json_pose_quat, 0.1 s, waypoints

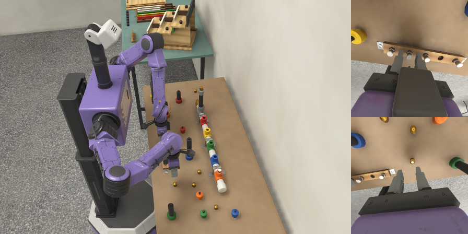R 360 -246 904, 0 0 -100, 15 -99 0, 34. L 289 14 845, -1 0 -100, 15 -99 0, 34. Base. Camera 435 -1176 2146, -4 72 -69, 100 2 -4
{"right": {"position": [0.360, -0.246, 0.904], "rotation": [0.000, -0.997, -0.076, -0.001], "gripper": 0.034}, "left": {"position": [0.289, 0.014, 0.845], "rotation": [0.000, 0.997, 0.076, -0.003], "gripper": 0.034}, "base": [0.000, 0.000, 0.000]}

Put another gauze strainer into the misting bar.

{"right": {"position": [0.360, -0.246, 0.905]}, "left": {"position": [0.289, 0.014, 0.841], "rotation": [0.000, 0.997, 0.074, -0.002]}, "base": [0.000, 0.000, -0.001]}
